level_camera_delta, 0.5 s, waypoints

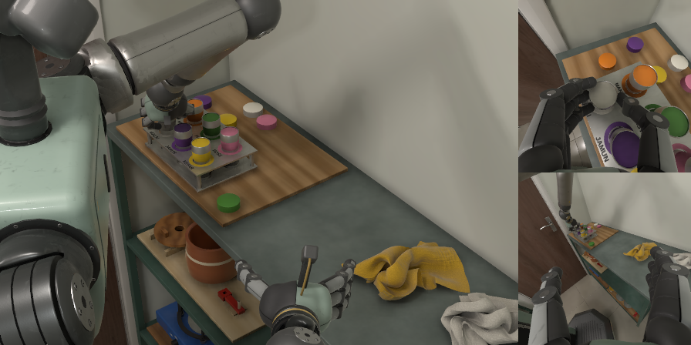R 32 805 883, 3 30 95, 99 13 -7, 126, tips 0 -75 145, 23 74 147, 0 74 147, -23 74 147. L -233 1016 1662, -10 71 70, 99 2 12, 37, tips 0 26 145, 23 -21 146, 0 -29 147, -23 -22 146. Base. Camera 1122, -1 58 81, 100 2 0

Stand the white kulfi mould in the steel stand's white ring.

R500500500500500500500 L500502500500500500501t500501500i500500500m500499500r500499500 B500500500
